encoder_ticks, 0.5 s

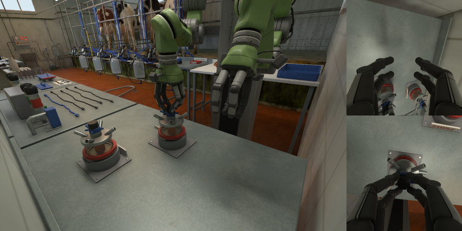R joints -24 4 79 15 41 -121 146, 531 2 157, 0 -1 -100, 16 -99 1, 12, tips 19 -16 147, 18 11 147, -18 13 147, -18 -12 147. L joints 4 -5 46 86 48 -131 -135, 571 230 215, 41 2 -91, 91 2 41, 46, tips 19 31 147, 18 -30 147, -18 -31 146, -18 31 146. Torso joints 820. Base. Camera 928 365 383, -67 -60 -44, -65 76 -4
1774,2095,2948,2213,2515,674,3710,12,19,-16,147,18,11,147,-18,13,147,-18,-12,147,2092,1994,2575,3032,2593,559,517,46,19,31,147,18,-30,147,-18,-31,146,-18,31,146,820,0,0,2048

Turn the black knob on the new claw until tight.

1777,2095,2870,2338,2563,602,2989,23,19,-19,146,18,19,146,-18,19,146,-18,-20,146,2092,1986,2593,3020,2591,561,515,46,19,31,147,18,-31,147,-18,-31,147,-18,32,146,818,0,0,2048
